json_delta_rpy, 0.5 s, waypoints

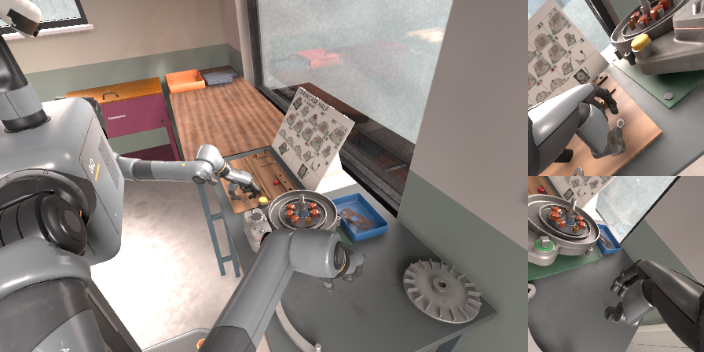R 532 -253 133, -2 -2 -100, 91 42 -2, 30, tips 17 24 124, 26 70 125, 6 70 125, -13 40 67. L 459 244 19, 0 0 -100, -99 13 0, 14, tips 17 -26 108, 26 -67 109, 6 -44 74, -13 -40 66. Base. Camera 286 -575 702, 24 78 -58, 93 -35 -8

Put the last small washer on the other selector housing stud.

{"right": {"position": {"x": 0.1, "y": 0.1, "z": 0.0}, "thumb": {"thumb_x": 0.1, "thumb_y": 0.3, "thumb_z": 0.1}, "index": {"index_x": -0.2, "index_y": -0.2, "index_z": 0.6}, "middle": {"middle_x": 0.0, "middle_y": -0.4, "middle_z": -0.2}, "ring": {"ring_x": 0.0, "ring_y": -0.1, "ring_z": 0.6}}, "left": {"position": {"x": 1.1, "y": 0.5, "z": -12.6}, "rotation": {"roll": 0.0, "pitch": 0.0, "yaw": 0.5}, "thumb": {"thumb_x": 0.1, "thumb_y": -0.1, "thumb_z": 0.0}, "index": {"index_x": -0.4, "index_y": -0.1, "index_z": 0.0}, "middle": {"middle_x": 0.0, "middle_y": 0.0, "middle_z": 0.1}, "ring": {"ring_x": -0.2, "ring_y": 0.3, "ring_z": 0.2}}}
